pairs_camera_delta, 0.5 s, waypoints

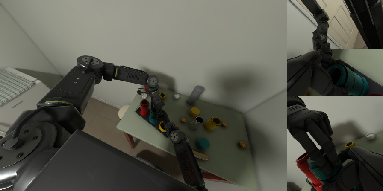R 76 125 650, -84 -12 53, 45 -70 56, 51, tips 14 6 105, 20 69 105, 5 70 105, -9 36 47, -18 35 43. L 75 98 616, 0 61 79, -49 -69 53, 52, tips 14 -7 105, 20 -72 105, 5 -72 105, -9 -35 47, -18 -35 43. Base. Head 23 52. Camera 678, 0 -62 -78

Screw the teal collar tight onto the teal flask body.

R: position x=+1 y=+1 z=-1 rotation rx=+0.0 ry=-0.1 rz=-0.1 grip=-15 thumb thumb_x=+2 thumb_y=+33 thumb_z=-6 index index_x=-1 index_y=-16 index_z=-2 middle middle_x=+0 middle_y=-15 middle_z=-4 ring ring_x=+0 ring_y=+0 ring_z=+0 little little_x=+0 little_y=+0 little_z=+0 | L: position x=+1 y=+0 z=+0 rotation rx=-0.6 ry=+12.4 rz=+15.6 grip=+4 thumb thumb_x=+0 thumb_y=+2 thumb_z=+0 index index_x=+0 index_y=-3 index_z=+0 middle middle_x=+0 middle_y=-3 middle_z=+0 ring ring_x=+0 ring_y=+0 ring_z=+0 little little_x=+0 little_y=+0 little_z=+0 | base forward=+0 left=+0 turn_left=+0.0
